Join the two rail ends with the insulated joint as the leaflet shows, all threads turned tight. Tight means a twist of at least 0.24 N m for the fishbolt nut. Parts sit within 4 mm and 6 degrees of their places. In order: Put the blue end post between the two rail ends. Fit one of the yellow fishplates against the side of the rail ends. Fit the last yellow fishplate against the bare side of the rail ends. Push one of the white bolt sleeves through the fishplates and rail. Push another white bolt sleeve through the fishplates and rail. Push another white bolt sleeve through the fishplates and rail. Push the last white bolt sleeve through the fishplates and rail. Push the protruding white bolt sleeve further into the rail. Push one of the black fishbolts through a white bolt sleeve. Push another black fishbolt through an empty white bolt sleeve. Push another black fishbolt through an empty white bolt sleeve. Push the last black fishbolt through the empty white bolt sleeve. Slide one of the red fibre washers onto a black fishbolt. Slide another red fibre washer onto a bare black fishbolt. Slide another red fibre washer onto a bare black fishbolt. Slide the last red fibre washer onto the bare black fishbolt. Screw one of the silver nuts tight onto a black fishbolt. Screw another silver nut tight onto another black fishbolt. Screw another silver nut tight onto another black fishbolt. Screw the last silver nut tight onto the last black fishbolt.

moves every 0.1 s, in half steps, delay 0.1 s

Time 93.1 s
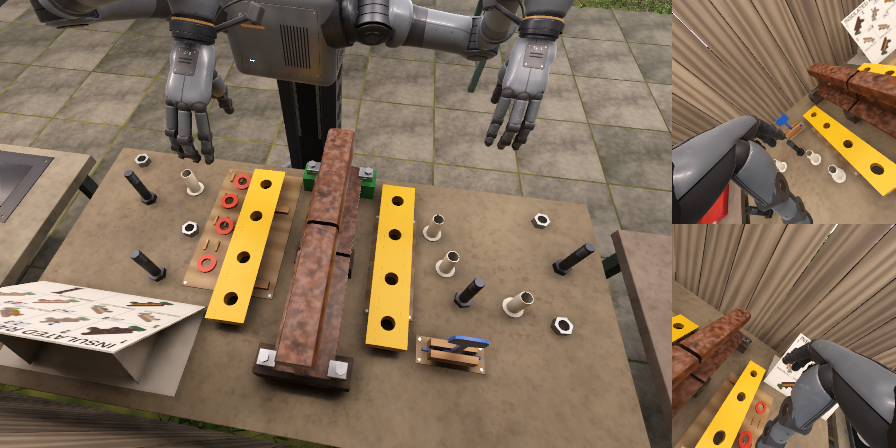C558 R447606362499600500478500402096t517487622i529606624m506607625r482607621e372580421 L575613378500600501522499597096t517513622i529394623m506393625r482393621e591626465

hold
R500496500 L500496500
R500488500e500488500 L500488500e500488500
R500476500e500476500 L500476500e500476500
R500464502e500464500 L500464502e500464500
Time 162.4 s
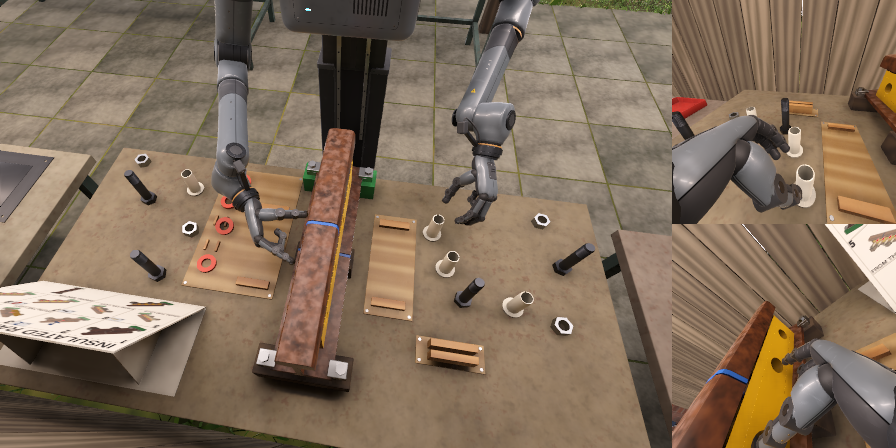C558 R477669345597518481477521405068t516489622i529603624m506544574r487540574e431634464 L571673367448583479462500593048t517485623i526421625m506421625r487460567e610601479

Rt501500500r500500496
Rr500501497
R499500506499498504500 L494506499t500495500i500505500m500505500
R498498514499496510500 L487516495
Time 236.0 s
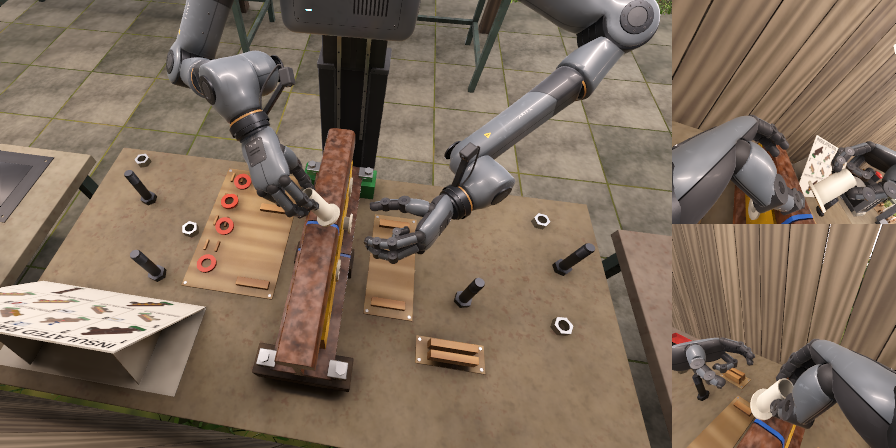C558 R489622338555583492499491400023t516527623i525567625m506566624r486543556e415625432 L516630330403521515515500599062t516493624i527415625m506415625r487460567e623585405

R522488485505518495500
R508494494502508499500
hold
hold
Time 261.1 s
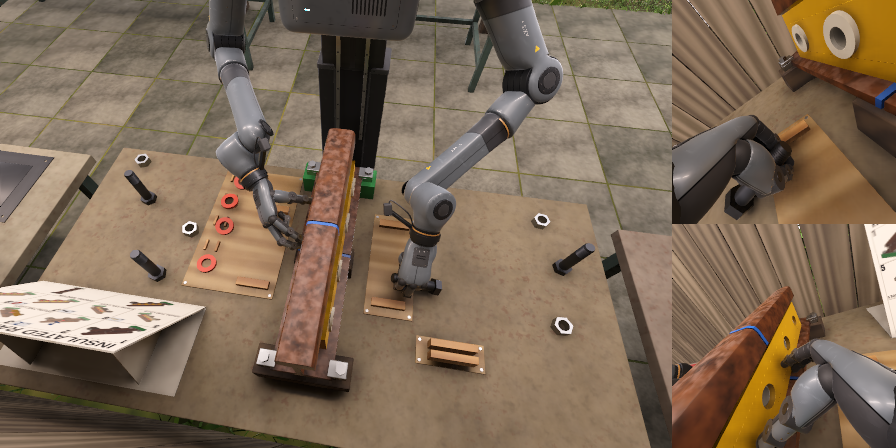C558 R481671356586550490482510402095t517490623i528598626m506604625r487540566e426631472 L537695328492600502515500599000t518458620i524447624m506450621r486457557e605619413

Lm500502500
Lt502488496
L504504501t501490497i499507498
Lt500497499i500502499m500500499
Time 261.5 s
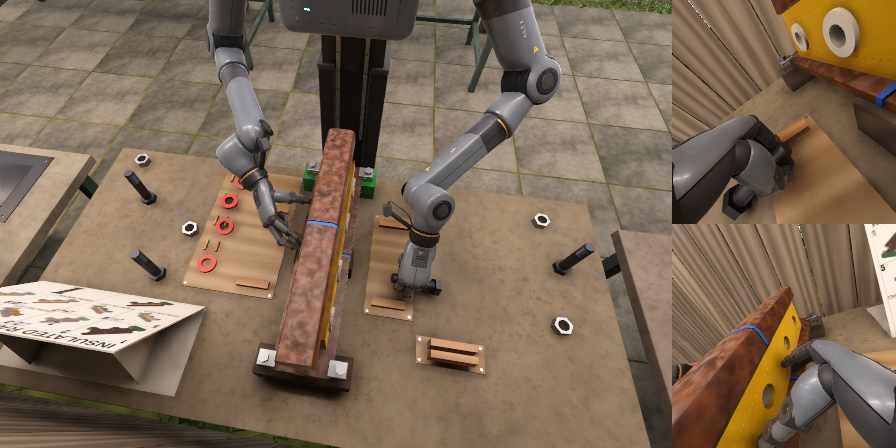C558 R481671356586550490482510402095t517490623i528598626m506604625r487540566e426631472 L537695328492600501515500599000t518459621i524448624m506451621r486457557e604619413

Lt500500499i500499500m500499500
Lt500501500i500498500m500498500
Lt500501499i500497500m500497500
Lt500501500i500496501m500496500
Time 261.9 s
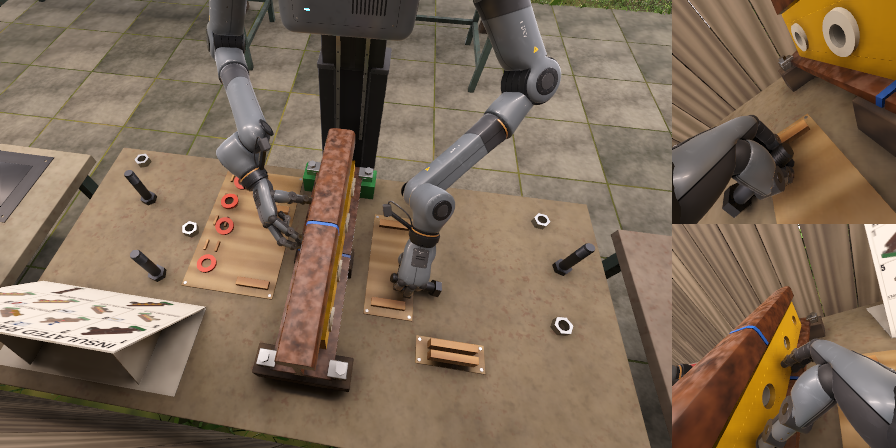C558 R481671356586550490482510402095t517490623i528598626m506604625r487540566e426631472 L537695328491600501515500599000t518461621i524448624m506450621r486457557e604619413

Lt500506500i501490501m500492501r500501501
Lt500516502i501484501m500485503r500501505
Lt499526502i502475501m500481503
Lt499532500i503471499m500479502r500501505
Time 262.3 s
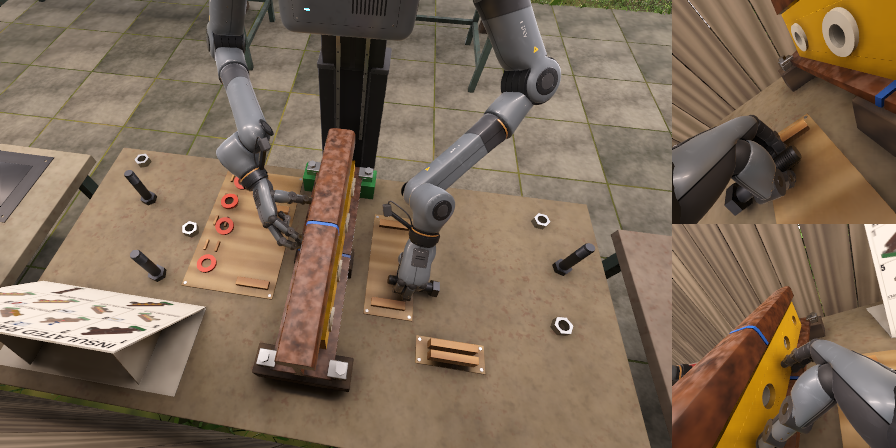C558 R481671356586550490482510402095t517490623i528598626m506604625r487540566e426631472 L536695328491600501515500599023t518474622i525434624m506436623r487458560e604619413

Lt499530499i502478499m500477501r500501505
Lt500524498i501493501m500479501
L504502499i500500501m500479500r500501504
L503490495t500497501i500503501m500490502
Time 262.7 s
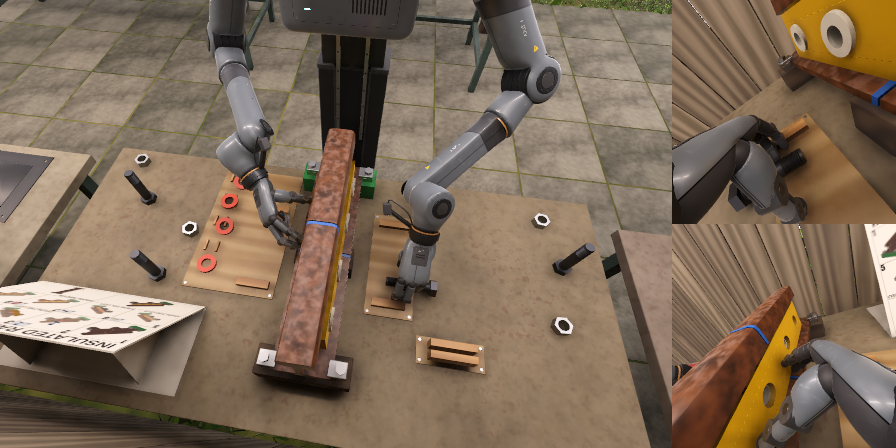C558 R481671357586550490482511402095t517490623i528599625m506604625r487540566e426631472 L537695329491600501515501599067t517503622i527416624m506423623r487459565e605619414

L506476493t500490502i500501500m500498501
L518456492t500486503i500504500m500506501r500500499
L534446494t501481501i499507500m500512499r500500497
L555452493501500502500t501479499i499511499m500512498
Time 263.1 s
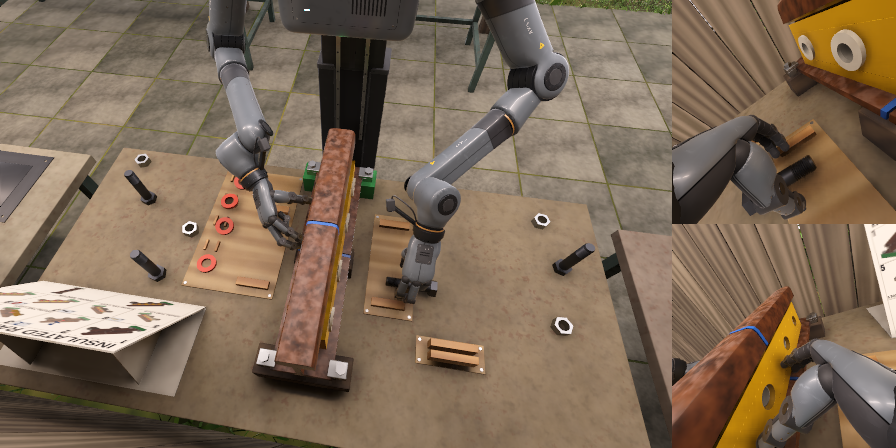C558 R481671356586550490482510402094t517490623i528597626m506604625r487540566e426631472 L538688327491600501515500599058t517494624i527419624m506420624r487459566e607616413

L575468490t500500499i500498500m500497500r500500501e548450504
L583494488501500502500t499501499i500496500m500494501e542454506
L584510486501500504500t499507501i501493501m500492502
L568516491t500502500
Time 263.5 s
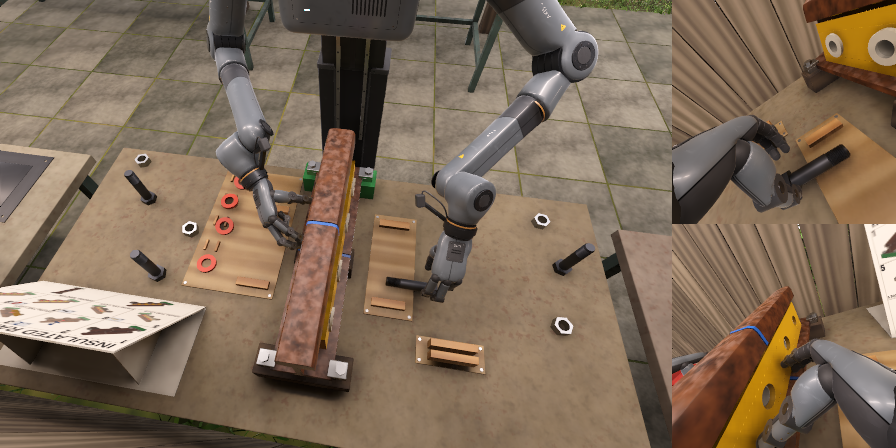C558 R481671356586550490482510402094t517490623i528598626m506604625r487540566e426632472 L553683325490599502515500599048t517486623i526421624m506421624r487459566e616607414

L545514493
L524510496t500501500
L509504498
hold
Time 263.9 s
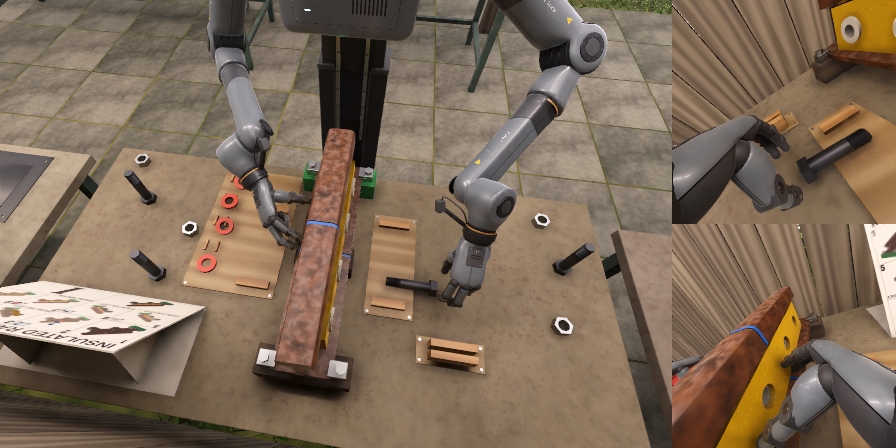C558 R481671356586550490482510402095t517490623i528598626m506604625r487540566e426631472 L561685324489599502515500599052t517488624i527419625m506419625r487459566e619604416

hold
hold
hold
L504502501
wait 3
L494504500t500495500i500505500m500506500
L481506501
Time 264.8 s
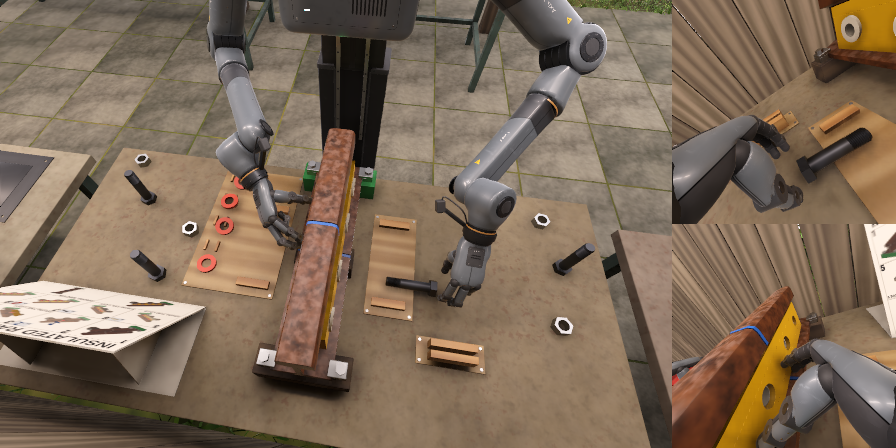C558 R481671356586550490482510402095t517490623i528598626m506604625r487540566e426631472 L561686324489599502515500599052t517488624i527419625m506419625r487459566e619604416

L466506504500502500500t500495500i500505500
L455508505500504500500t500496500i499505500m500506500
L450510508t500496500i499506500m500506500
L455514507498502500500t500496500i499506500m500506500
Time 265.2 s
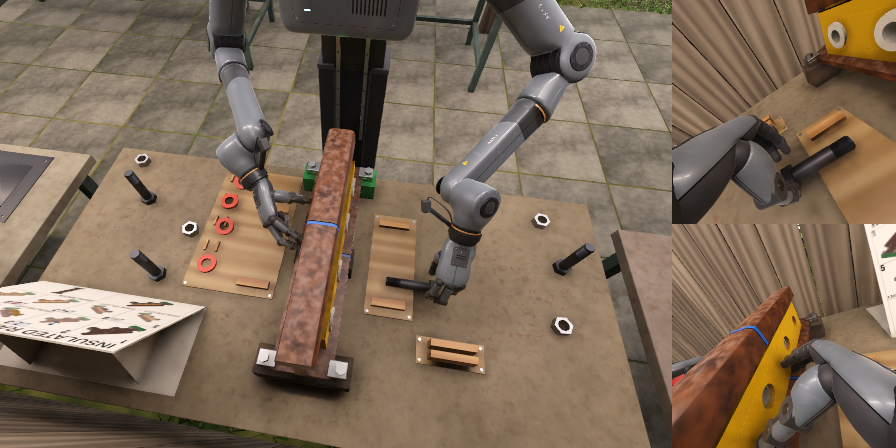C558 R481671356586550490482510402095t517490623i528598626m506604625r487540566e426631472 L553687325489599502517500599039t517482624i526426625m506427625r487459566e616608415

L468522504498502500500t500496500i499506500m500506500
L481532503t500495500i499506500m500506500
L489532501t500495500i499506500m500506500
L496526501t500495500i499506500m500506500
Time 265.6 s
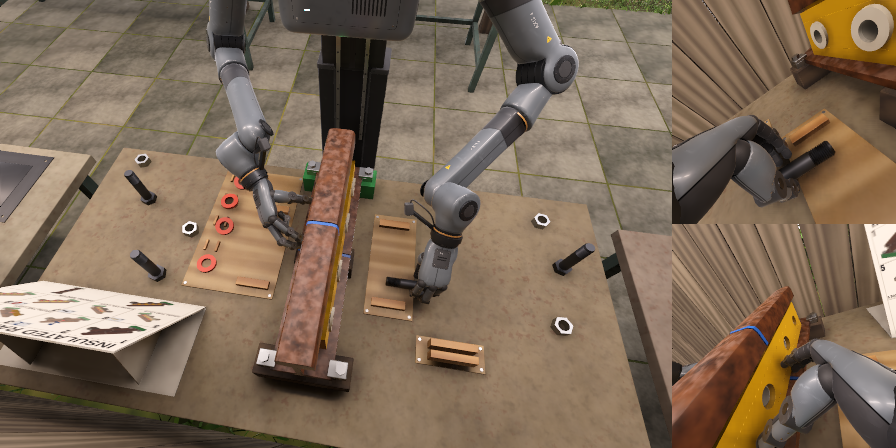C558 R481671356586550490482510402094t517490623i528598626m506604625r487540566e426631472 L546692326490599501518500598027t517477624i525433625m506434625r487459566e611614414

L502514500t500495500i499507500m500506500
Lt500499500i499507500m500501500
Lt500494499i500504499m500504498
Lt501482495i499509496m500509495r500500498
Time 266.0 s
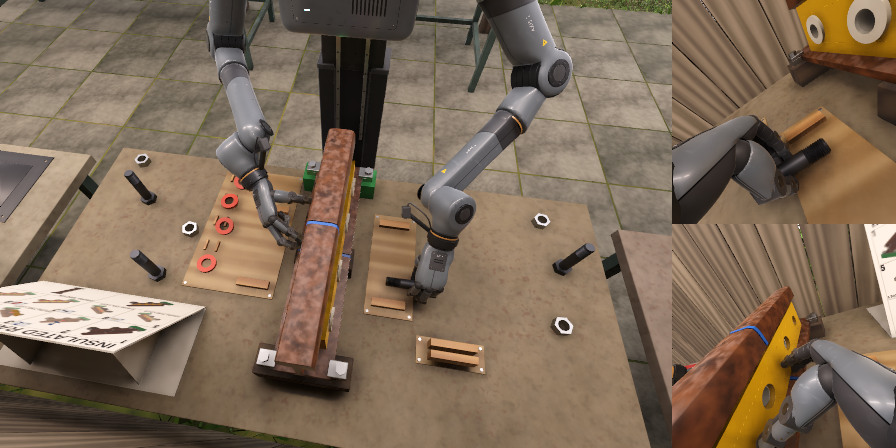C558 R481671356586550490482510402095t517490623i528598626m506604625r487540566e426631472 L545694326490599501518501598021t517475624i525438626m506438626r487459566e609616414

Lt503470490i499514494m500515493r500500497
Lt503467487i499516493m500516492
L504502499500500500500t503467487i499517494m500516493r500500497
Lr500500497
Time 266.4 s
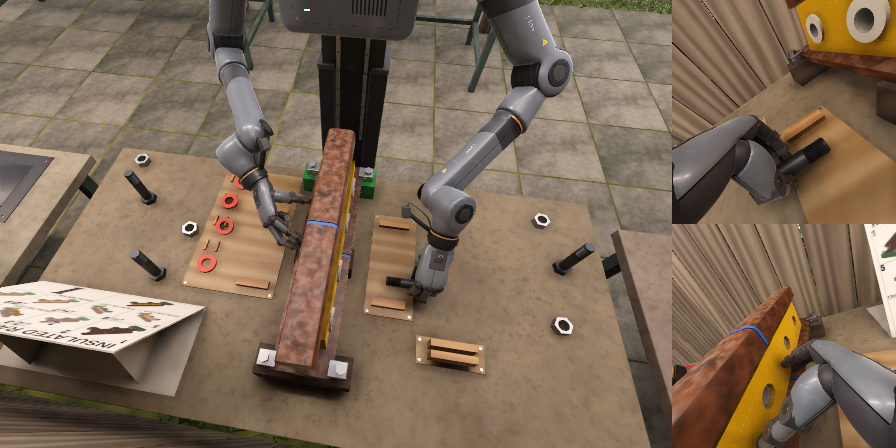C558 R481671356586550490482510402095t517490623i528598626m506604625r487540566e426631472 L545695326490599502518500598017t517472623i525439625m506439624r487459563e609615414

hold
Lr500500497
L504498499
L502492499
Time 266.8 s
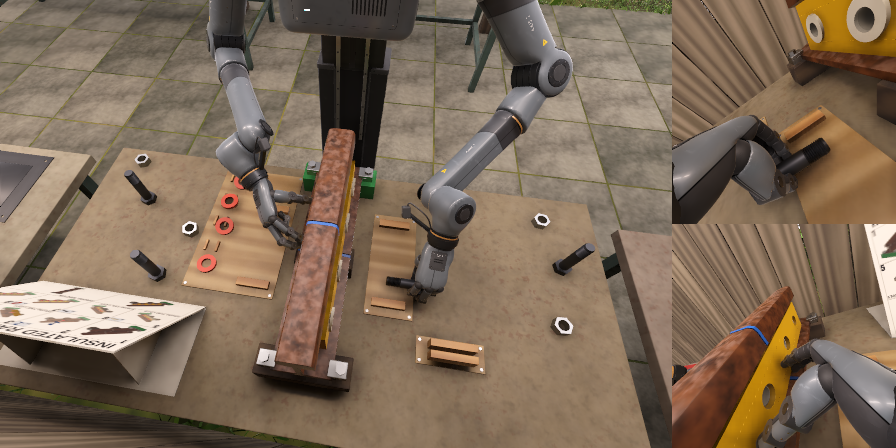C558 R481671356586550490482510402095t517490623i528598626m506604625r487540566e426631472 L545695326490599502518500598017t517472623i525439625m506439625r487459560e609615414

L502480499i499518493m500517492r500499497
L502470499e514480493
L502466499
L502466500
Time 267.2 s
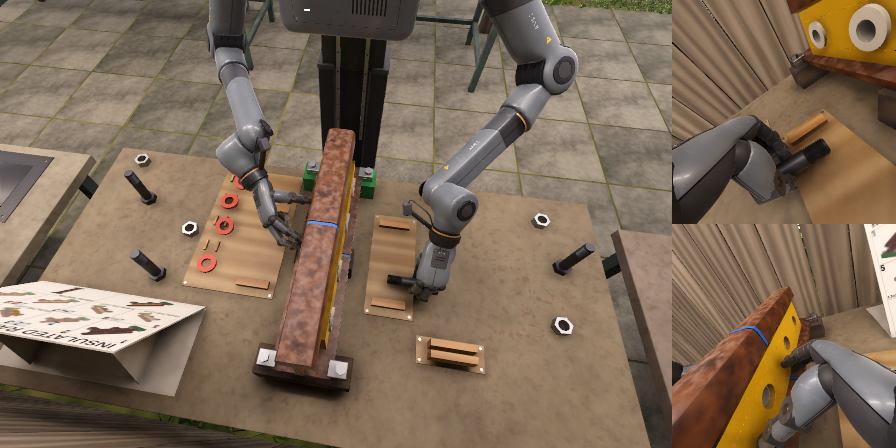C558 R481671356586550490482510402094t517490623i528597626m506604625r487540566e426631472 L545690326490599502517500598017t516472623i525439625m506439625r487458557e611613414

L502476500t505469488r500499499
hold
hold
L497490489
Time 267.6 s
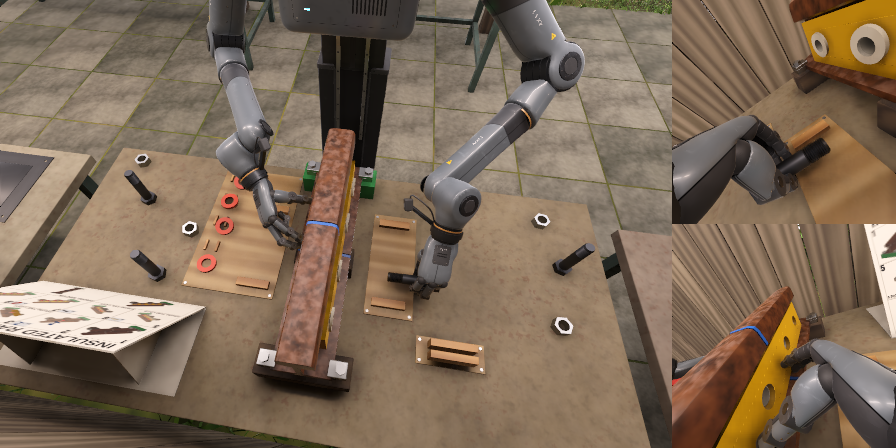C558 R481671356586550490482510402094t517490623i528597626m506604625r487540566e426631472 L545687326490599502518500598017t517472623i525439625m506439625r486457556e612611414

L487482476
L470470455500500502500
L458462440501498504500
L447450423
